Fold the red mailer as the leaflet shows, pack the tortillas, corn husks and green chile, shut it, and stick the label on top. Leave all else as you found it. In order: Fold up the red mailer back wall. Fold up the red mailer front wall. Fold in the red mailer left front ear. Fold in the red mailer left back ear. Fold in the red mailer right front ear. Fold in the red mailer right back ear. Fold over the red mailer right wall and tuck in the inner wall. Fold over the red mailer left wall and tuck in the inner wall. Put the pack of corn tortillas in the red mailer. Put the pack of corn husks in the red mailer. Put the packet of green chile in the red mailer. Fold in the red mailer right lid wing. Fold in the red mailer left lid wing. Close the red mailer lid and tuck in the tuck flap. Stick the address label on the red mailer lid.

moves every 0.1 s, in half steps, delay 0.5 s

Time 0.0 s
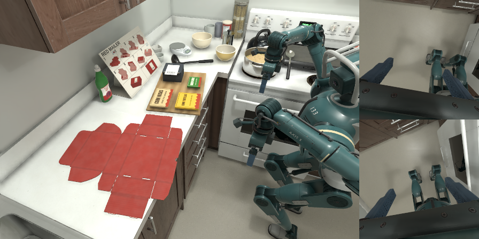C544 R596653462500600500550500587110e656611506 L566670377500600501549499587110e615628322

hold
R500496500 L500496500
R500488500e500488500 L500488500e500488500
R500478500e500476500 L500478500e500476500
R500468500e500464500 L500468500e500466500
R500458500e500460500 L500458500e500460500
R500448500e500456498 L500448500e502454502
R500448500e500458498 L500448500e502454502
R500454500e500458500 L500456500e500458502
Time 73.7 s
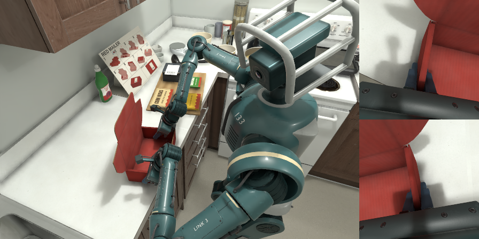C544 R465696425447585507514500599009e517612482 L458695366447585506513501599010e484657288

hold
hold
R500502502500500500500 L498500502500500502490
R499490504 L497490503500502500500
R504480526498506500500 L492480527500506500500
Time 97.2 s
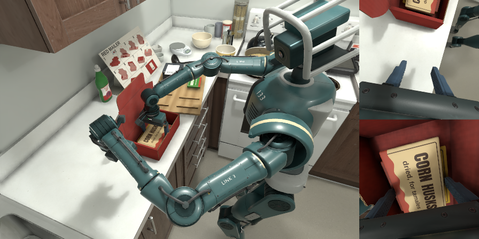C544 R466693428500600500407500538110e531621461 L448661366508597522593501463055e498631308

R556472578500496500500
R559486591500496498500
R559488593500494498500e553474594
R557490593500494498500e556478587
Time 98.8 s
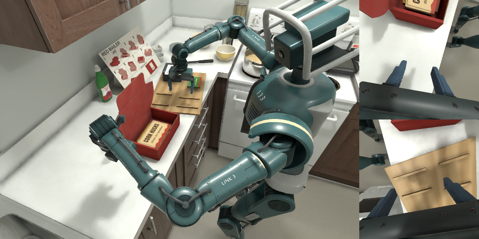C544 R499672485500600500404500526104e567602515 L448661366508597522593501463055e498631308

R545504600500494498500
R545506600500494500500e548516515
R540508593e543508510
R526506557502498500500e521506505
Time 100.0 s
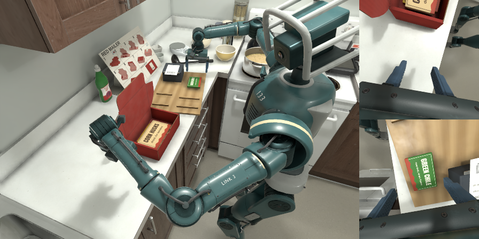C544 R522674535500600500402500518104e597609528 L448661366508597522593501463055e498631308

R492566498
R497550497
R498534498
R500526500
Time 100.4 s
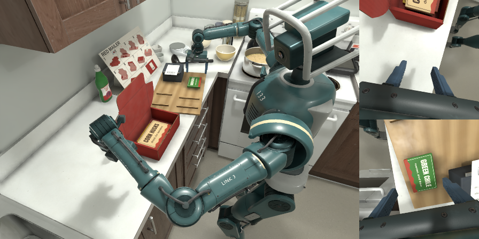C544 R522676535500600500402500518100e596610528 L448661366508597522593501463055e497631308

R500524500e494500499
R500514500
hold
hold
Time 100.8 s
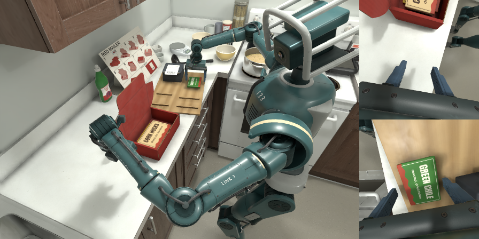C544 R521690534500600500402500518100e593614528 L448661366508597522593501463055e497631308

R500500500500500500469
hold
hold
hold
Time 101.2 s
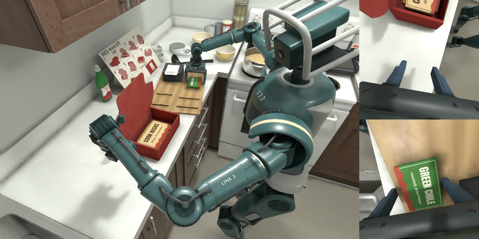C544 R520694534500600500402500518100e592615528 L448661366508597522593501463055e497631308

hold
hold
hold
hold
hold
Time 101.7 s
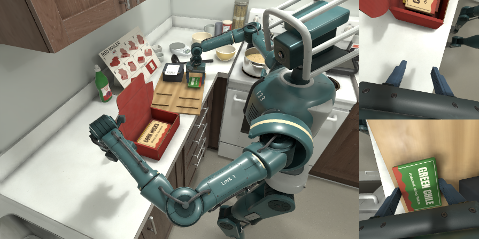C544 R520694534500600500402500518083e592615528 L448661366508597522593501463055e498631308

hold
R500484500
R500454500
R495428493
R491416477500502500500
R482426453500504498500
R470446425500506498500e470468487
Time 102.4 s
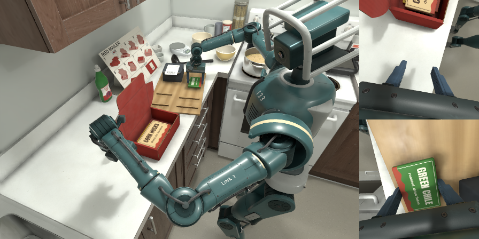C544 R520694534500600500402500518078e592615528 L448661366508597522593501463055e498631308

R460468407498506500500e455472484
R457484400498506500500e449476480
R456494398498506500500e442482477
R454496397500504500500e437484471
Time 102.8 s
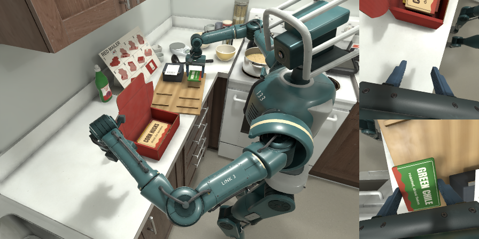C544 R519679531500600500402500519078e594611528 L448661366508597522593501463055e498631308

R454496397500504500500e436484467
R456498398500504500500e433488462
R453498399500504500500e432492458
R453500399498504502500e431492452
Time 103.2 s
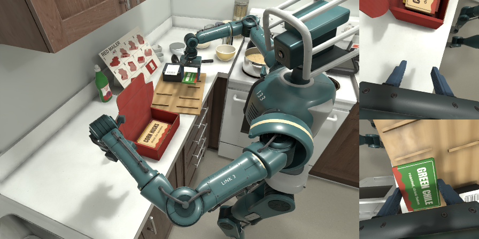C544 R511673511501600500403501524078e585605524 L448661366508597522593501463055e498631308

R451498399498504502500e432492446
R451498399500504500500e432496439
R451500399500506500500e433500434
R451500401500506500500e438502429
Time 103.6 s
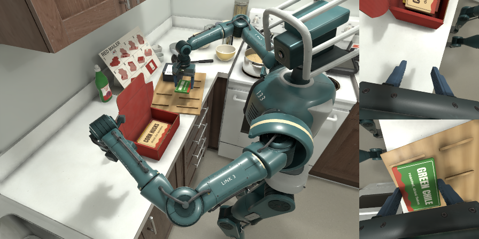C544 R501672489501600501404501527078e571602517 L448661366508597522593501463055e498631308

R450500403500506502500e441506425
R450504403500506502500e444512422
R449506407e447516416
R449508410500504500500e452524411
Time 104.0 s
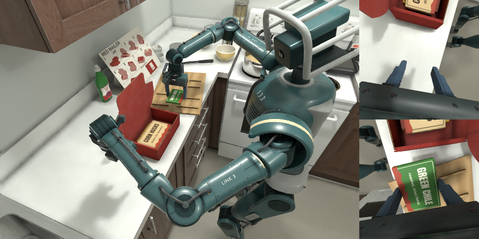C544 R491672467501600500405501530078e556601505 L448661366508597522593501463055e498631308

R448508414500506500500e461528409
R451508417500506502500e464526404
R463506438500504502500
R482504471
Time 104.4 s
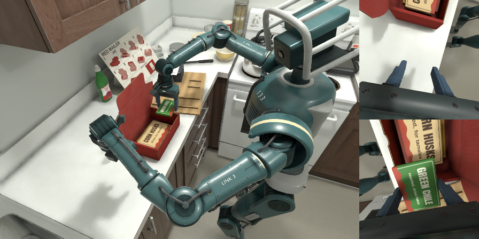C544 R480673446501600500406501534078e543602489 L448661366508597522593501463055e498631308

R495500495
hold
hold
R491522504
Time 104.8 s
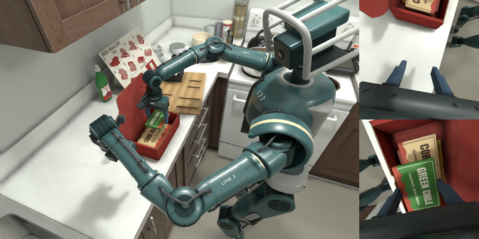C544 R469674428501600500407501538078e534608469 L448661366508597522593501463055e498631308

R484548507
R487564505
R491564504
R496554501
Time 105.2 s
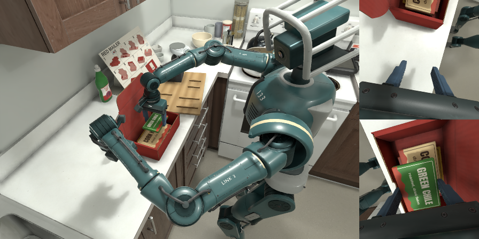C544 R468675427500600500408500538078e532609464 L448661367508597522593501463055e498631308

R500540502
R500522500
R500508500500498500519
R500500500
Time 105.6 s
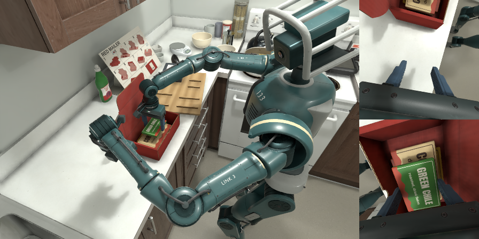C544 R466685427501600500407501538078e531615462 L448661366508597522593501463055e498631308

R500498500500500500500
hold
R500500500
hold
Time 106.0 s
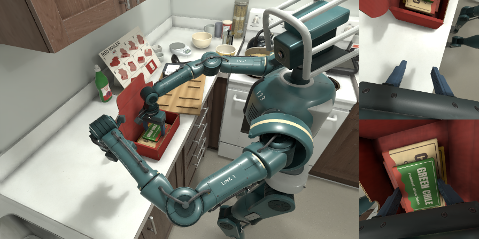C544 R465692428500600500407500538078e531621461 L448661366508597522593501463055e498631308

R500496500
R500472500e502478500
R502442500e506460508
R511420507497500503500e509444531
R520416519495500505500e518440555 L497498505
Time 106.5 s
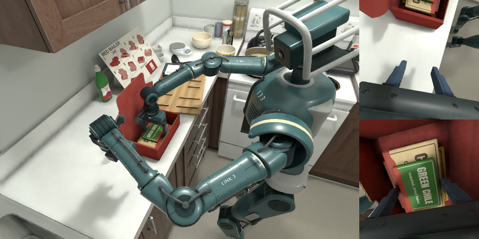C544 R465692428500600500407500538097e531621461 L448661366508597522593501463055e498631308

R531430546493500505500e531442581 L475486529502498502500
R540450568493500505500e540454597 L451474554
R543462582493500505500e549462601 L439470568501498504500
R543464583493500505460e553470594 L439470570503498507500
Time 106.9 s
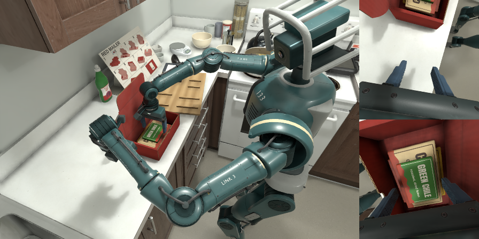C544 R466684428500600500407500537097e531617462 L448661366508597522593501463055e498631308

R540464585493500503460e557478585 L439468568503498507500
R536466586493500503461e558484577 L442470565503498507500
R529468591493500503500e558492571 L464482543501498504500
R524470594495500505500e556494562 L486494515
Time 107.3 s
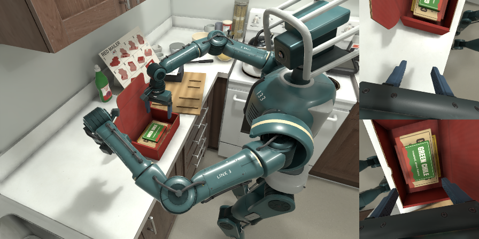C544 R473670438496600495407498537097e537605478 L441658374507597523593502463055e494629315

R520470593495500505500
R511470589493500505500
R477470573493500505500
R441474550493500505500
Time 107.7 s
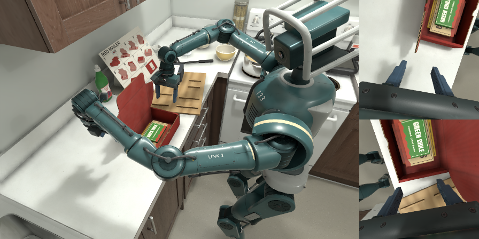C544 R480663454493599490407497538076e549599497 L430652386504597525593505465055e488623334

R413478521493500505500e443512452
R406484505495500505500e433512434
R439490498
hold
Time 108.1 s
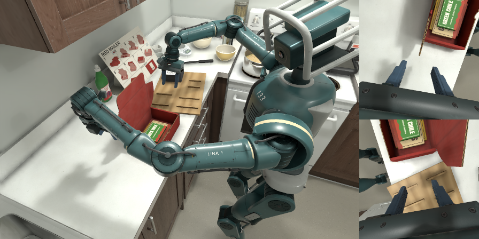C544 R484656476488598485408495538055e560600509 L428651388503597525594506465055e487622337

hold
R500500500
hold
hold
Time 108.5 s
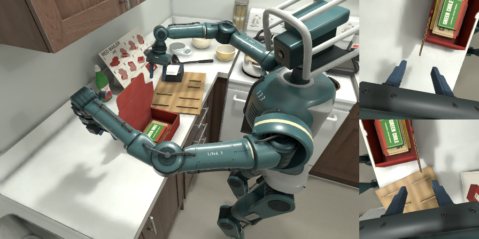C544 R469652481486597480408494538055e551602501 L428652388503597525594506465055e487622337

R496506483500502502495 L501504521500504500495
R491512465500502502485 L505508540500506500485
R485512456 L511510550
R483508455500500498486 L517510545500500500482
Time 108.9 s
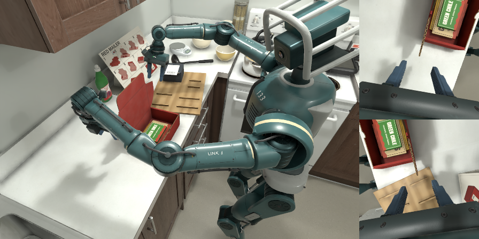C544 R466652481485597480408494538055e549603498 L428652388503597525594506465055e487622337

R488506464 L517506533
R495504478500500500484 L512504519500500500484
R500502490 L508502508
R506502493 L509502504
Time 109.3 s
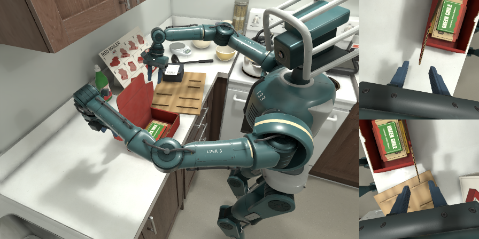C544 R465653477484597480408493539041e548603498 L429652393503597525593506463045e487622340

hold
hold
hold
R500500500500500500485 L500500500500502500485
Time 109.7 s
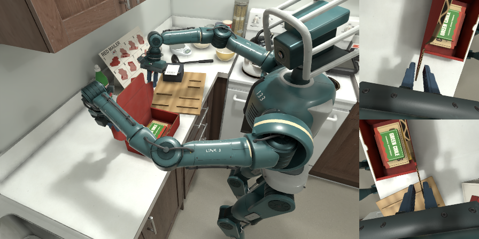C544 R462654470485597480408493539015e545604493 L432654400503597525593506463015e487623343

hold
hold
hold
hold
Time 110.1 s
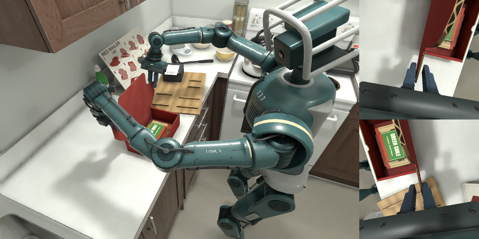C544 R463654469485597480408493539015e545604494 L433654400503597525593506463015e487624342

hold
R502500498500508502500 L502500498502490500500
R507502495500524502500e517482514 L509500496502474502500
R512502492499536504500 L513500495503464503500
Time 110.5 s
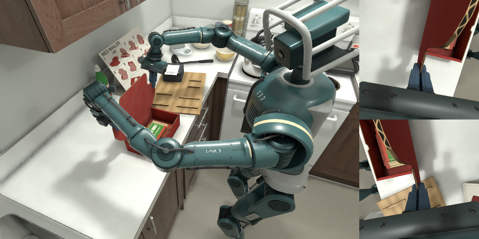C544 R463654469485597480408494539002e545604494 L433654400504597525592506462002e487624342

R514502491499540504500 L515500497503462503500
R514502491499540504500 L517502498503460503500
R513502489499540504500 L519502498503460503500e506508466
R513504489501540504500 L519502498503462505500e508504465
R513504489501540506500 L518502500503462505500
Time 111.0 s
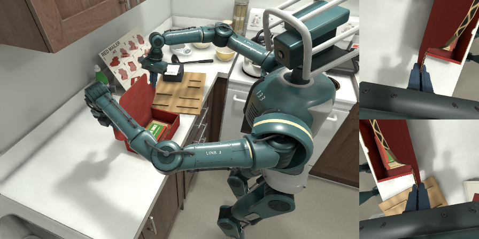C544 R464654469483597481412493546002e547603495 L434654400501597526595507470002e487625339

R515504487501538506500 L518504502505462505500
R513504487501538506500 L518504502505460505500
R511506486499538506500e507470487 L520504502505460505500
R511506486499538506500e504470482 L520504502505462505500
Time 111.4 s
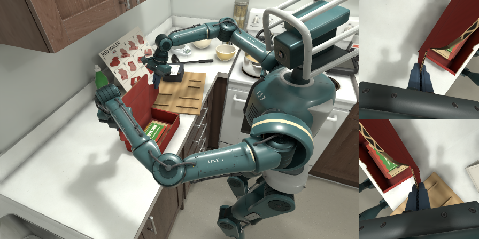C544 R467655467474596487429491570002e552598500 L437655399491596528600509499002e489628331

R512506484499540506500 L518506502505462505500
R510508484499540506500 L518506504507462506500
R509508486497538505500 L517506506507462504500
R509508486497538505500 L517506506507462504500
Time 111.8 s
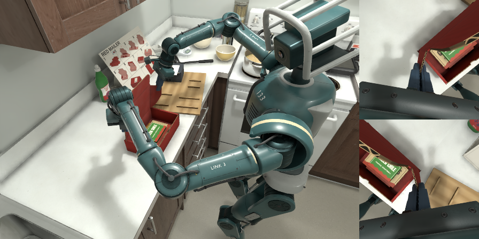C544 R470655464466594494452488587002e555594501 L441655399480594528595512528002e490630324

R509510486496538507500 L515508505509464504500
R507510485494538507500 L515508505509464504500
R507510485492538506500e491480469 L515508507510462502500e500502502
R507510485492538508500 L515508507512462503500
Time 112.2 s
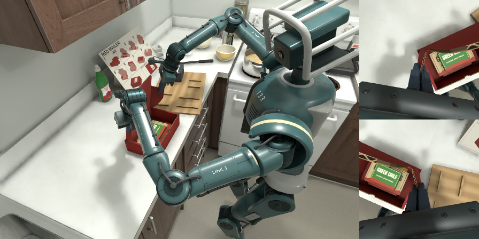C544 R472656461460591502476488596002e557588498 L445656399471592527585512551002e492632321

R507512485493536511500 L515510507513464505500
R507514485491536512500 L515512505515464505500
R511518486493534515500 L516516504517468508500
R515524487496528520500e487506487 L518520502519474515500
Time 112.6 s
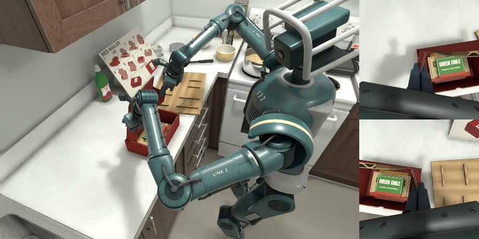C544 R473658457453588511508491599002e556584494 L449657400460588525565508575002e492634320

R519530488501520525500e485516495 L521528497520482521500
R521536490504512528500 L522532493519490525500
R522542495507506530500e474528490 L523538491518496529500
R521544497510502529500e465552502 L521540490516500530500
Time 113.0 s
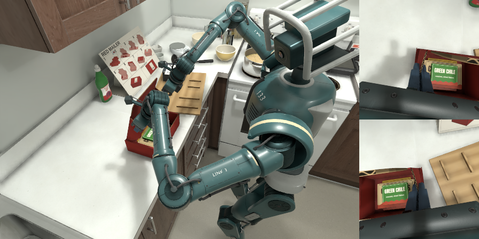C544 R475659454449584519531497595002e554580487 L451659402452585522545503589002e492636320

R519546498512500527500e460576514 L516542491514502530500
R514546501514498528500e460590515 L512544492512504529500
R510538500512498519500e471576512 L510536494507504522500
R506522501503500505500 L505522495
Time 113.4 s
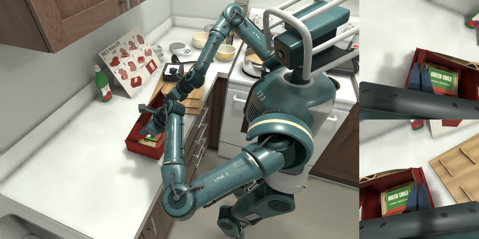C544 R478664451434569530546506589002e551581483 L456664402433570525530494595002e496642315

R502512502 L503512497501502496500
hold
R502510502497502493500
hold
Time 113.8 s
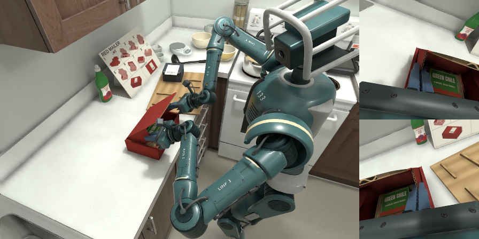C544 R482671449418545535543508590002e543595483 L460671400417546532532493594002e502650308

hold
R500500500500500500500
hold
hold
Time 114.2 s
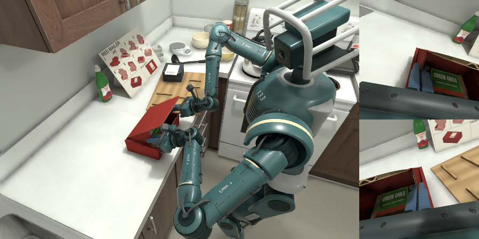C544 R482673449416540536542507591002e541599483 L460673400414540533533494594002e504652307

hold
R498500502500500500520
hold
hold
hold
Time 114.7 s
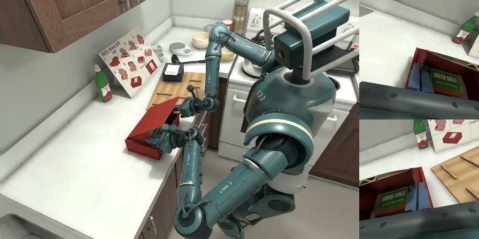C544 R483673449415539536542507591002e541600483 L460673400414540533533493594002e504652307

R498500500498500500500
R502500498495496497500e508504520
R507500497491490496500e517512543
R509496496490484500500e524520557
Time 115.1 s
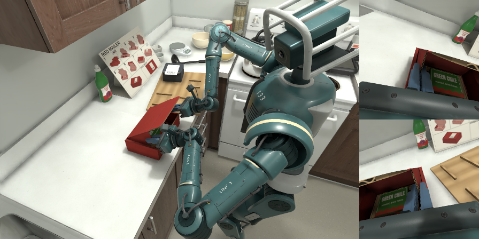C544 R483673449416540536542507591012e541600483 L460673400415540533533493594002e504652307

R509492496489482504500e528524558
R519484496487478505500e539514564
R535476498484472507514e559516583
R535474508493470511500e564520578
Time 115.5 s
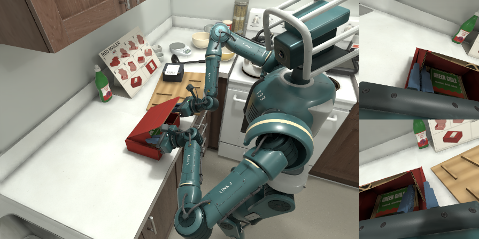C544 R482673449416541535541508591022e541600485 L460673400415540534534493594002e504652306

R520480521509472516500e562530569 L500508500497500493500
R508482528516472520500e568538569
R506482530517472522500e577544569
R506482530517472522500e584550562
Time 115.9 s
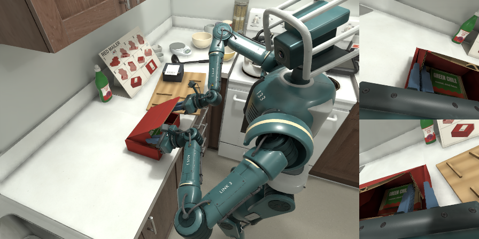C544 R485671448412542520529516594022e548604497 L460673400415540534534493594002e504652306

R504484526520472521500e585550552
R502484517520472521500e577546540
R501484506517472522500e560538526
R498486500517472522500e547530519
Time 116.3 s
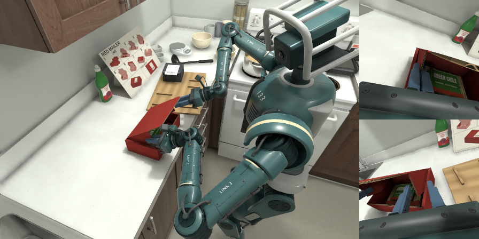C544 R490667451406534503509517598036e562610513 L460673400415540534534493594002e504652307

R498490498518472520500e534518512
R499492496518472520500
R499492494518472520500
R499490494520472521500
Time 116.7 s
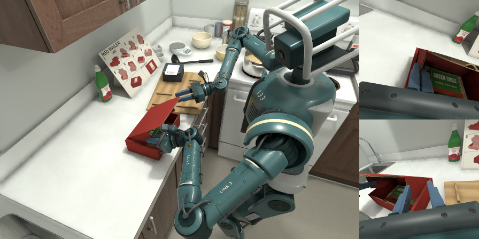C544 R492663457403520486487503599036e579620524 L460673400415540534533493594002e504652306

R499490494520472521500
R499492494517472522500e510512502
R499492494517472522500e498498500
R498492491520472521500
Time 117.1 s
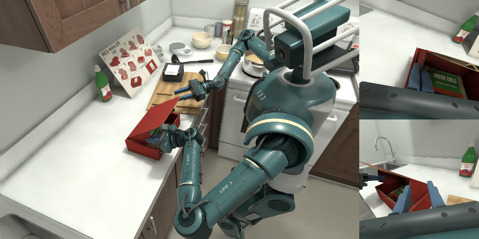C544 R491660456406507466465484592036e587624527 L460673400415541534533493594002e504652307

R498492491520472521500
R500492490518472520500
R502492490518472520500
R502494490520470521500
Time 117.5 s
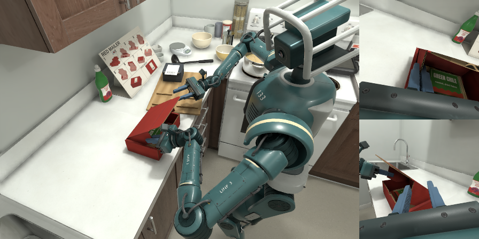C544 R491658455415498448451466580036e591628528 L460673400415540533533493594002e504652307

R502494492520472521500
R500494492518472520500e461466483
R500494492518472520500
R501494494517472522500
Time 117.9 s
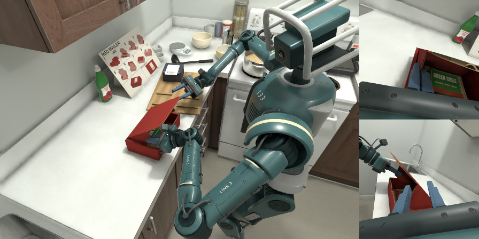C544 R491656454428495431443448563036e587624527 L460673400415540533533493594002e504652307

R501496494518472520494
R495496485513480515500
R488498471
R486500464
